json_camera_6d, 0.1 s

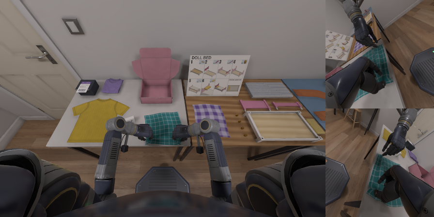R 92 186 672, 0 56 83, -98 -18 12, 10, tips 15 29 124, 15 65 126, 7 44 70, -9 40 64, -21 39 59. L -93 182 674, 0 56 83, -98 15 -10, 8, tips 15 -30 124, 15 -63 126, 6 -43 74, -10 -41 66, -21 -40 59. Base. Head 0 56. Camera 1486, 0 -56 -83
{"right": {"position": [0.092, 0.186, 0.672], "rotation": [-0.213, 0.809, -0.548, -0.977, -0.178, 0.117], "gripper": 0.010, "thumb": [0.015, 0.029, 0.124], "index": [0.015, 0.065, 0.126], "middle": [0.007, 0.044, 0.070], "ring": [-0.009, 0.040, 0.064], "little": [-0.021, 0.039, 0.059]}, "left": {"position": [-0.093, 0.182, 0.674], "rotation": [0.178, 0.817, -0.549, -0.984, 0.150, -0.098], "gripper": 0.008, "thumb": [0.015, -0.030, 0.124], "index": [0.015, -0.063, 0.126], "middle": [0.006, -0.043, 0.074], "ring": [-0.010, -0.041, 0.066], "little": [-0.021, -0.040, 0.059]}, "base": [0.000, 0.000, 0.000], "head": [0.000, 0.978]}

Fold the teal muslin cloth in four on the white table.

{"right": {"position": [0.092, 0.171, 0.666], "rotation": [-0.213, 0.808, -0.549, -0.977, -0.178, 0.118], "gripper": 0.016, "thumb": [0.015, 0.026, 0.124], "index": [0.015, 0.068, 0.126], "middle": [0.007, 0.044, 0.072], "ring": [-0.009, 0.040, 0.066], "little": [-0.021, 0.039, 0.059]}, "left": {"position": [-0.096, 0.168, 0.668], "rotation": [0.179, 0.816, -0.550, -0.984, 0.149, -0.098], "gripper": 0.016, "thumb": [0.015, -0.025, 0.124], "index": [0.015, -0.069, 0.126], "middle": [0.006, -0.043, 0.074], "ring": [-0.010, -0.041, 0.066], "little": [-0.021, -0.040, 0.059]}, "base": [0.000, 0.000, 0.000], "head": [0.000, 0.978]}
